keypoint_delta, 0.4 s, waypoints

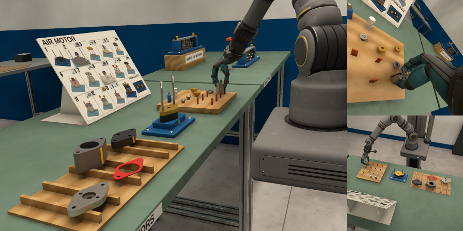R 163 256 1208, 0 100 0, -59 0 81, 27, tips 13 20 104, 18 60 105, 3 60 105. Base. Camera 306, -2 29 96, 100 5 0

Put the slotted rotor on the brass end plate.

R499478499491501513509501488t502519494i499486496m500492498
